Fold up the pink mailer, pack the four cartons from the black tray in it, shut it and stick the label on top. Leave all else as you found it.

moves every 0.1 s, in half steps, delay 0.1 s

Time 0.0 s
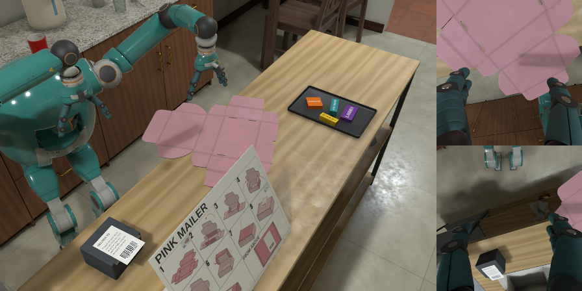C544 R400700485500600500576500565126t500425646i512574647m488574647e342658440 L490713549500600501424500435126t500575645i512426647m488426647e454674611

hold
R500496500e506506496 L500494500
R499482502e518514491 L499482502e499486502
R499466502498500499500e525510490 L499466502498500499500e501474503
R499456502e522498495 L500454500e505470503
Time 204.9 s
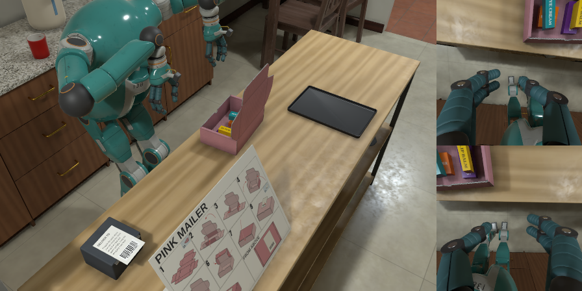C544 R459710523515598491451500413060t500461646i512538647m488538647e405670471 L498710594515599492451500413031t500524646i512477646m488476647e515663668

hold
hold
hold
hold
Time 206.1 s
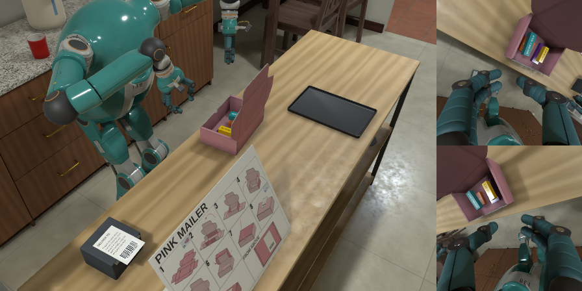C544 R475704517534591523425540447035t500474645i512526646m488526646e395673466 L511704585499591460498460409025t500521645i512479646m488480646e509667681

R552480477549538495500t500500501i500500501m500500501 L548480470470462539500t500501501
R552480477550536498500t500510497i500492498m500492498 L549480469471466541500
R553482475551534501500t500501500i500498500m500498500 L550482467471468544500e502518501
R553482475553530502500t500505499i500495499m500495499 L549482469473468545500
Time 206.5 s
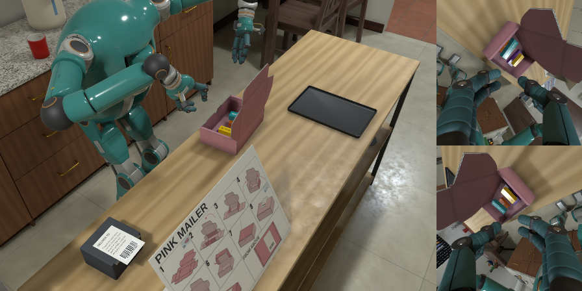C544 R485699512544580542417554483028t500478645i512523646m488522646e392678465 L521700579489580440532446422028t500523646i512478647m488478646e509671684

R550482476554528504500t500496502i500502501m500502501 L549482469476470548500
R550482476555528507500t500497501 L547484468477474551500
R553480475555526510500 L547482468476476553500
R555482476557520511500 L547484468478480554500
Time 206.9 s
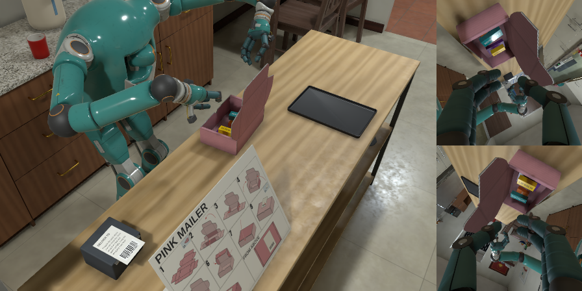C544 R498694507553558562416546529026t500478645i512521647m488521646e395684466 L532695570477557421571454446028t500523646i512478647m488478646e510677681

R554482478556518512500 L549484469480482555500
R552482477557516515500 L548484466481486555500
R550480480555512514500 L544484466483490556500
R547486495545508513500 L529488463487492545500
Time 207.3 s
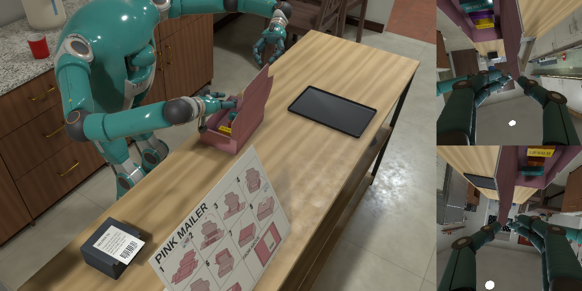C544 R510689502557533576418518554027t500477646i512522647m488521647e404691468 L543691563468533411590482461028t500523646i512478647m488478646e514685672

R541490512531506509500 L512490459490494529500
R533494532516504504500 L491494455496498513500
R528498543t500504500i500496500m500496500 L477498453t500495500i500505500m500503500
R523500543t500505500i500495500m500495500 L477500457m500504500
